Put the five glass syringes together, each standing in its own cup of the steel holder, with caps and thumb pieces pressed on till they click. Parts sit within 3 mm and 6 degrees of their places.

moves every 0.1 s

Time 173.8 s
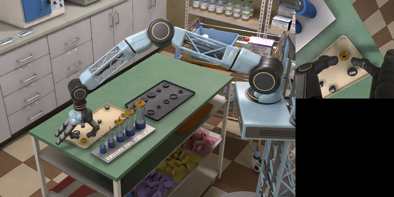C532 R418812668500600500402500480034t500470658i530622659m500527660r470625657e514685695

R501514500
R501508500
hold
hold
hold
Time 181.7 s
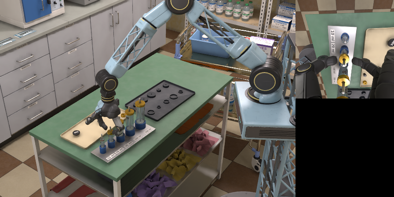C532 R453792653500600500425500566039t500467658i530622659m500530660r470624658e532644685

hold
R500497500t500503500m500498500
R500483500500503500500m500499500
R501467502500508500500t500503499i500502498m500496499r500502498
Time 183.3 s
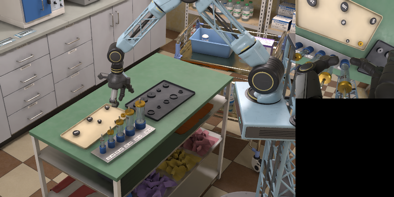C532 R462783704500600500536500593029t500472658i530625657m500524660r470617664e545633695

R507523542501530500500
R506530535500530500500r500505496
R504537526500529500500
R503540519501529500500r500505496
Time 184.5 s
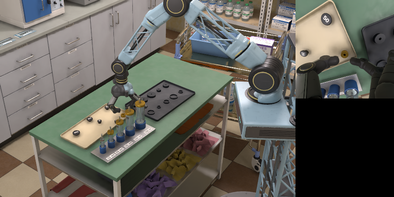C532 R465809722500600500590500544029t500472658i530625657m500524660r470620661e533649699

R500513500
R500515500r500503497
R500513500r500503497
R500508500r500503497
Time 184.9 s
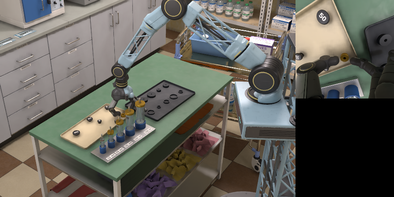C532 R465815722500600500590500544029t500472658i530625657m500524660r470618663e531653699

Rr500503497
Rr500503497
Rr500504496
Rt500502500m500498500r500509492
Rt500505500m500495500r500509492
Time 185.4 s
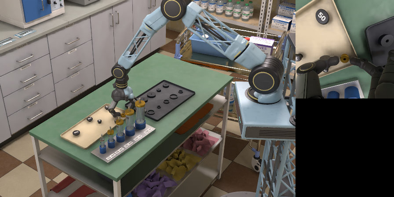C532 R465815723500600500590500544028t500473658i530625657m500524660r470616664e531653699

hold
Rt500504500m500495500
Rt500503500m500495500
Rt500503500m500495500
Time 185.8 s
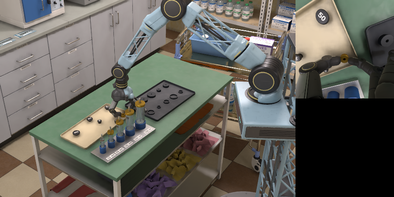C532 R465815723500600500590500544019t500477658i530625657m500519660r470620661e531653699

Rt500499500m500499500
Rt500501498i500498502m500496497r500504497
Rt500502498i500494505m500495497r500501499
Rt500504498i500493506m500494497r500499500
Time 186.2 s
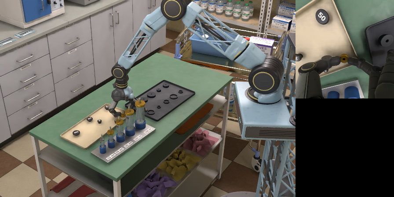C532 R465815723500600500590500544017t500477658i530623659m500517660r470621660e531653699

R500499500i500493506r500496503
R500497500t500505498i500492506m500493497r500492506
R500494500500499500500r500492506
R500482499500493500500t500506497i500495504m500492496r500492506
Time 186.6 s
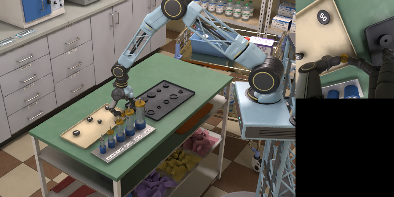C532 R465813722500600500589500546017t500477658i530613667m500517660r470613666e531652699

R500470496500487500500i500494504m500491496r500492505
R497465485500479500500t500507497i500494504m500490496r500492505
R493467473500472500500i500497502m500489495r500493504e514479496
R490473461500469500500t500508496i500496503r500492504e510484493
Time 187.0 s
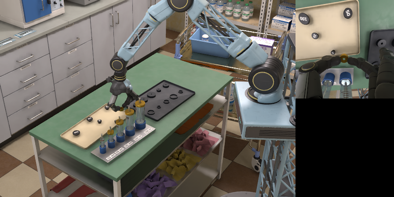C532 R463799714500600500568500574017t500477658i530608670m500517660r470604672e537643698

R489478454500469500500e505488488
R488480450500470499500i500497501r500493503e502491486
R487481449500470499500i500502499r500495503
R487481450499469500500
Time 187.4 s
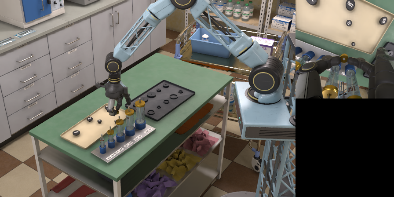C532 R458790693500600501527499596017t500477658i530604673m500517660r470597675e539638692

R487481451499469500500
R488481450500470500500
R487481449500470500500e498498489
R487481450499470500500
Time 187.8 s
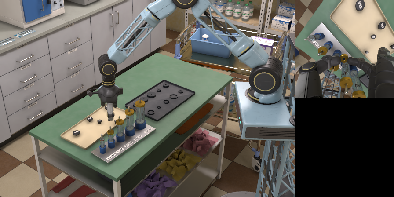C532 R452782671500600501481499598017t500477658i530606671m500517660r470596676e538636686

R488481451499470499500
R488481450500469499500
R487482451500470500500e493504490
R490491459499472500500e492508495
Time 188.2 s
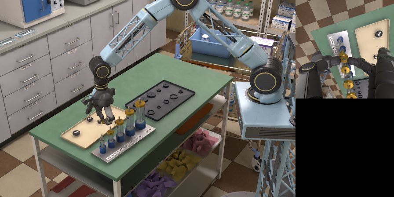C532 R447775652500600501444499583017t500477658i530606671m500517660r470596676e536637681

R493500471499476500500e491510498
R496508484500485500500
R498510494500493500500
R500509500499497500500
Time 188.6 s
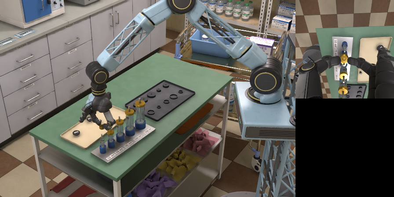C532 R445777644500600500425500566017t500477658i530606671m500517660r470596676e532641680

hold
hold
hold
hold
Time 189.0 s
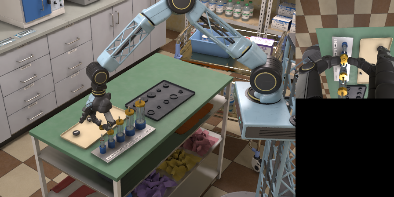C532 R445778644500600500424500565017t500477658i530606671m500517660r470596676e532642680

R498513499
R497524497
R497525497
R499518499
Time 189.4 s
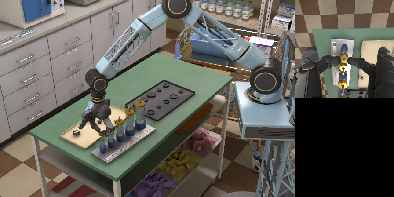C532 R444786643501600500424501565017t500477658i530606671m500517660r470596676e529646679

R500517501
R500520501
R500520500e493511501
R501517500e494510501
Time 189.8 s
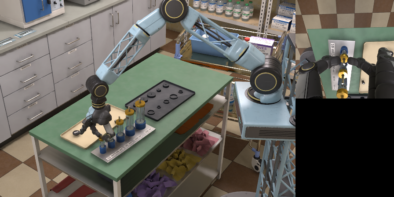C532 R444794643500600500425500566017t500477658i530606671m500517660r470596676e526650679

R501516500e494509500
R500518500t500506498m500491497e494510499
R500518500t500503499i500504497m500494499r500504497e495509499
Rt500503501i500507495r500509495e495508499
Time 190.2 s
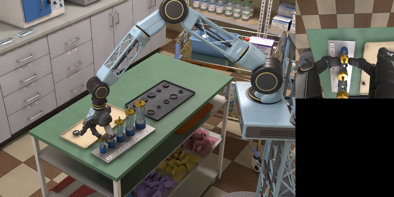C532 R444795643500600500424500566019t500477655i530607671m500519657r470596676e525652679

Ri500508494r500511494
Ri500509494r500510495
R500514500r500507496
R500507500
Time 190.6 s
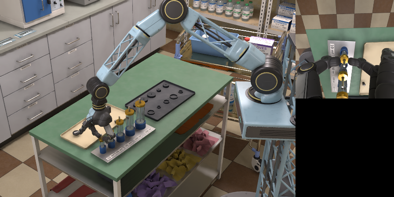C532 R444796643500600500425500566019t500477655i530613666m500519657r470608670e525652679

R500499500i500503497r500503498
R500493500
R501488500i500499500m500494499
R500489500t500505498i500495503m500493497r500499500
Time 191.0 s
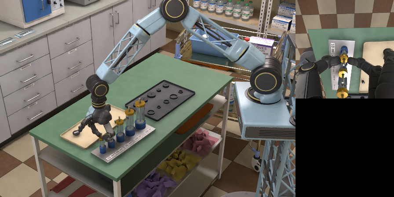C532 R444793643500600500424500566017t500477658i530615664m500517660r470611668e526650679

Ri500493505r500498501
R500500500t500506497i500493505m500492496r500496502
Ri500493505m500491496r500495503
Rt500507497i500494504m500490495r500494504
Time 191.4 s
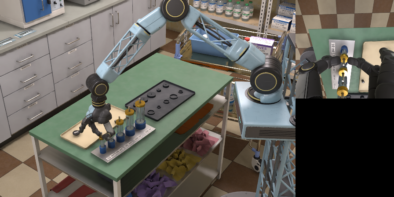C532 R444792643500600500424500566017t500477658i530607670m500517660r470606670e526649679

Ri500495503r500494504
Rt500508496i500496502m500489494r500494503
R500502500t500504498i500499500m500494497r500498501
R500507500t500499500i500502499m500499500r500503498
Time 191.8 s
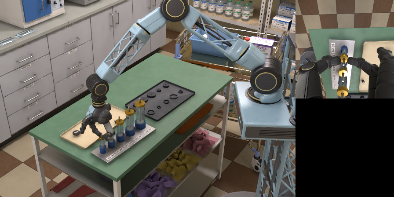C532 R444792643500600500424500566017t500477658i530602673m500517660r470601674e526649679

R500508500m500501500
hold
Rt500498500m500502500r500502499
Rt500498500m500502500
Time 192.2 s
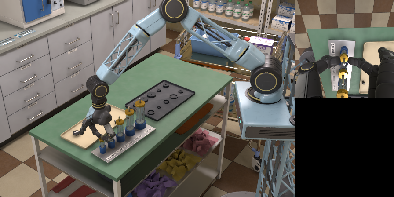C532 R444794643500600500424500566019t500476658i530605671m500518660r470605671e525650679

Rt500495500i500502499m500506500r500502499
Rt500493500i500510493m500509500r500510494
Rt500495500i500514490r500514490
Ri500513490r500514489
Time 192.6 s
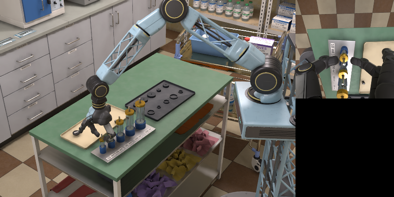C532 R444794643500600500424500566033t500470658i530616664m500527660r470615664e525650679

Ri500510492r500510492
Ri500507495r500507495
Rr500504497
Rt500501500i500502498
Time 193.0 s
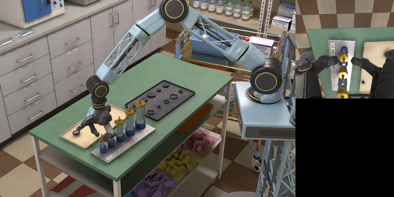C532 R444794643500600500424500566035t500469658i530624657m500528660r470624658e525650679

hold
R500491500t500498500i500502498m500503500r500501499
R500475500t500497500i500504496e509488503
R493468507e510489507
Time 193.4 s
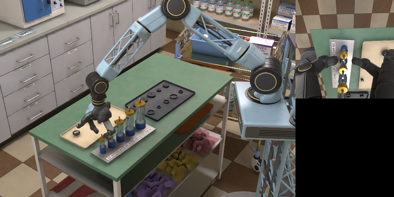C532 R444787643500600500424500565038t500468658i530622660m500530660r470624657e527648679

R482475519e503500511
R471493530i500503497e494514514
R466509534e486527514
R465518535e483534513
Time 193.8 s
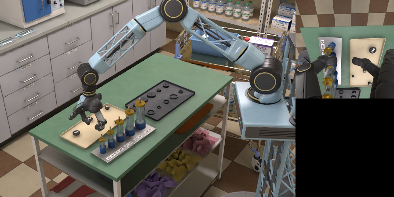C532 R433785654500600500424501566040t500467658i530621660m500531661r470625657e526653684

R465521535e482537512
R464521535e483538510
R464521535i500503497e484540508
R465522535e484543506
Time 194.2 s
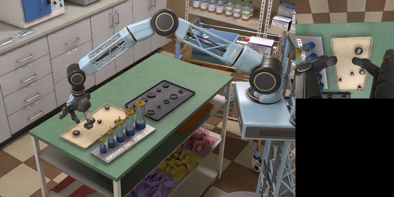C532 R418793669501600499424501565040t500467658i530621660m500531661r470625657e518670689

R467524534e484546504
R473527526i500503497e487543501
R484530515e490534498
R493523506e494520497
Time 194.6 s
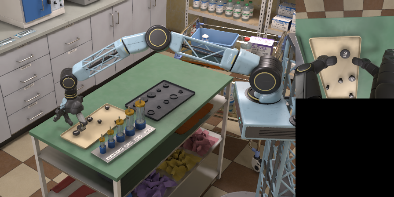C532 R407806681501600499425501566040t500467658i530619662m500531661r470625657e512689690

R498511501i500503497e498508500
hold
Ri500503497
Ri500503497
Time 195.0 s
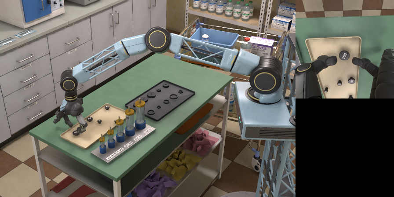C532 R406808681500600500425500566040t500467658i530618663m500531661r470625657e511691690

R501503501i500503497
R502510502
R502515502i500505496
R501516501
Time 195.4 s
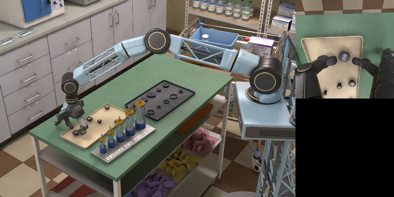C532 R407811682500600500425500566040t500467658i530616664m500531661r470625657e511693690

R501511500
Ri500505496
R500500500i500504496
hold
Ri500504496
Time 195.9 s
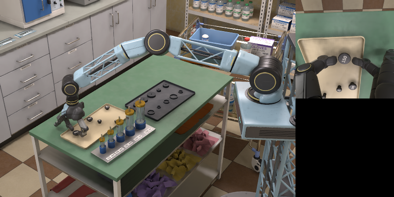C532 R407814682500600500425500566040t500467658i530621660m500531661r470625657e511694690

Rt500504500i500504496m500496500
Rt500506500m500494500
Ri500504496
Rt500504500m500494500
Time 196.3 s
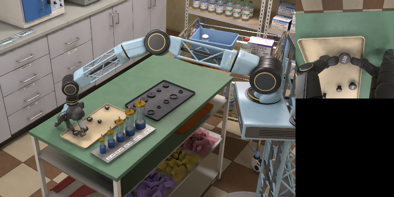C532 R407814682500600500425500566031t500471658i530620661m500526660r470625657e511694690

Rt500503500m500494500
Rt500499499m500498498
Rt500501498i500502498m500494496r500496504
Rt500504497i500498502m500490495r500493506
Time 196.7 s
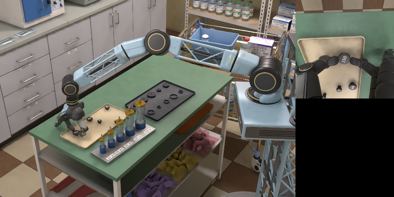C532 R407814682500600500425500566030t500471658i530619662m500524660r470623658e511694690

R500499500t500506497i500494504m500490496r500493506
R500497500t500508497i500493505m500489496r500492506
R500488500i500493505r500492506
R501475501i500492505r500492506
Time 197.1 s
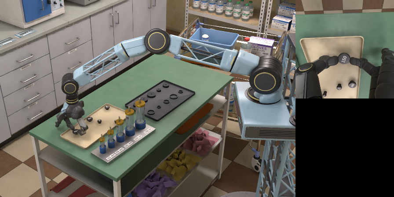C532 R407811682500600500425500566029t500471658i530611668m500524660r470614666e511693690

R507462501i500492505r500492505
R515455502i500493504r500492505
R526457505i500493504r500492505e521451515
R536464507i500494503r500492505e526450519
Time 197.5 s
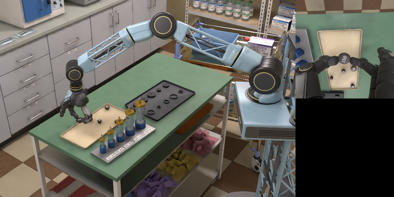C532 R415793683499600500424499566029t500471658i530602673m500524660r470604672e517675694

R543471508e529450518
R546475508i500496502e530452515
R548477509i500496502r500499500e532455514
R548478509e533458512
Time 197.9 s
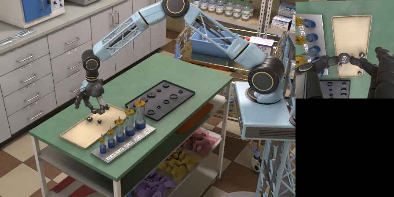C532 R435782687499600500424499565029t500471658i530597675m500524660r470599675e530654700

R548477509e534460510
R548477508i500498501r500497501e535462508
R548478508e536464506
R548478509e537466505
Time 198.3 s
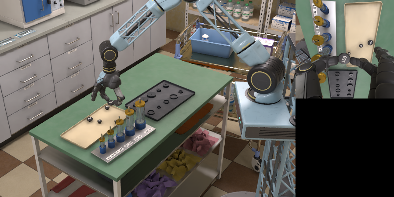C532 R455773690499600500424499565029t500471658i530595676m500524660r470597675e546636703

R547477509i500499500r500497501e538467503
R548477509e539468501
R548477509e540469499
R548478508e540471497
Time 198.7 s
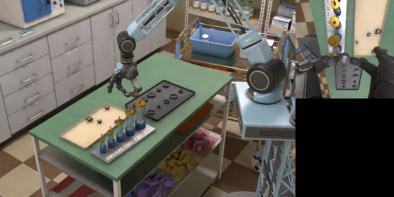C532 R476763693499600500424499565029t500471658i530594676m500524660r470594676e563622703

R544482508e537475496
R538490507e530482497
R527500505
R513508503
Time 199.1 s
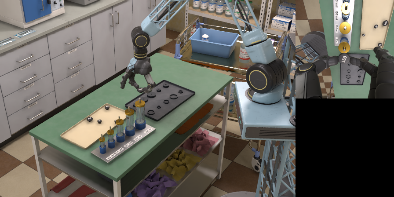C532 R490760696499600500424499565029t500471658i530594676m500524660r470594676e576613701

R503510501
hold
hold
hold
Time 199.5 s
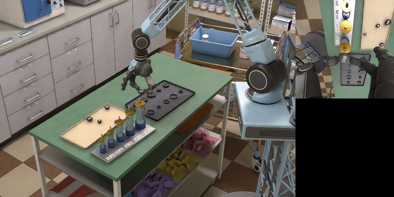C532 R491762696500600500424500565029t500471658i530594676m500524660r470594676e575614702

hold
R495509496t500512494i500502499m500483492r500502499
R492517493t500515492m500478488
R493518495i500501499m500477488r500501500
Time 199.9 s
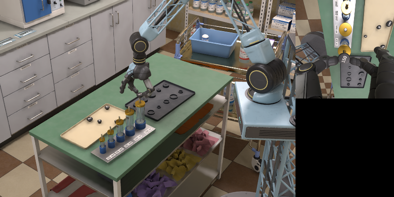C532 R489766694500600500424500565029t500471658i530595676m500524660r470595676e572616703

R497513499t500516492
R501510500i500499500r500499501
R501512500
R500515500
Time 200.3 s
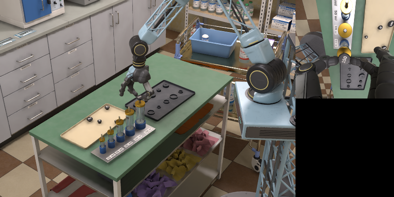C532 R488770694500600500424500565030t500472658i530595676m500524660r470595676e569618703

R500519500t500515493i500500501m500475487r500499500
R500517500
hold
Rt500516496i500499500m500476491
hold
R501513500t500515496m500478492
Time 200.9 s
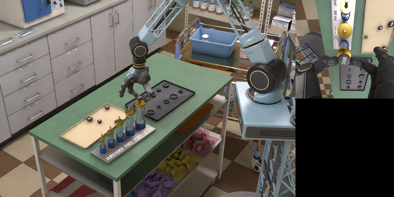C532 R488771694499600500424500565030t500471656i530594676m500524657r470594676e568619703

R501506501t500513497m500480494e498502503
R501497501t500512498m500482495e503499502
R501490500t500511497m500484495e506496499
R500486499t500510496m500485494e508494497
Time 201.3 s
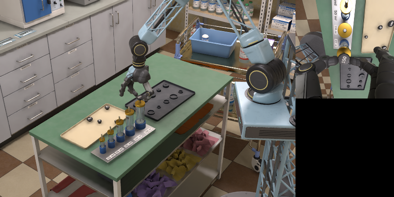C532 R488769694500600500424500565029t500471658i530594676m500523660r470594676e570618703

R500489499e506495498
Rt500509496m500486494e502497500
R500499501
Rm500487494
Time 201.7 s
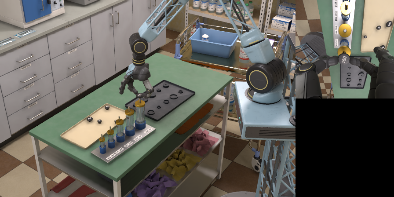C532 R488766694500600500424500565029t500471658i530594676m500523660r470594676e571617703

Rt500508496
hold
R500503500t500504498m500493497
R500509500t500501500m500499500
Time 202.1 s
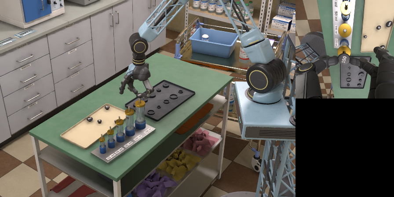C532 R488767694500600500424500565029t500471658i530594676m500523660r470594676e571617703

R500510500t500499500m500501500
R500506500
Rt500498500m500502500
Rt500498500m500502500
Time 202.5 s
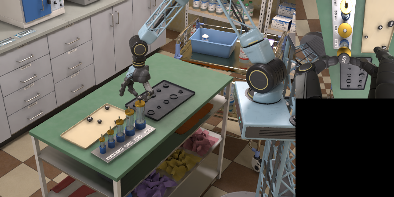C532 R488769694500600500424500565031t500470658i530594676m500524660r470594676e569618703

Rt500495500i500502499m500506500r500502499
Rt500493500i500515492m500508500r500515492
Rt500495500i500520489r500517491
Rt500498500i500520488r500517490
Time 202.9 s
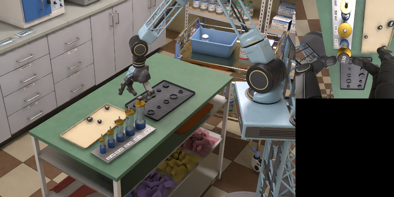C532 R488769694500600500424500565043t500465658i530606670m500531660r470606671e569618703

Ri500516489r500515490
Ri500511491r500513490
Ri500507494r500510492
hold
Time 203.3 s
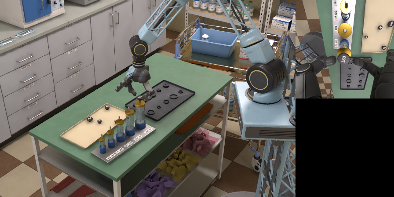C532 R488769694500600500424500565045t500465658i530622659m500533660r470622659e569618703

hold
R499483500500497500500t500502500i500501499m500496500
R495470501500492500500t500503500m500495500
R480481505500485500500
